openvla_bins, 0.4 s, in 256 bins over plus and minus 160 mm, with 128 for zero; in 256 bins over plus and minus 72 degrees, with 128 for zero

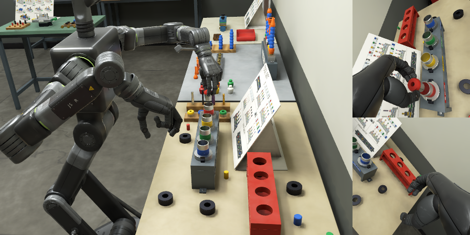R -44 38 997, 6 88 47, 98 -15 16, 48, tips 15 15 124, 24 78 125, 6 79 126, -10 41 66, -21 39 60. L 129 -107 1521, 6 88 47, -36 -41 83, 25, tips 15 -26 124, 24 -67 125, 6 -66 125, -10 -42 56, -22 -42 51. Base. Camera 832, -7 -88 -46

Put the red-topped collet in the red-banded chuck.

128 128 128 128 128 128 128 128 128 128 128 128 128 128 128 128 128 128 128 128 128 128 128 130 129 128 128 128 27 128 128 128 128 128 128 128 128 128 128 128 128 128 128 128 128 128 128
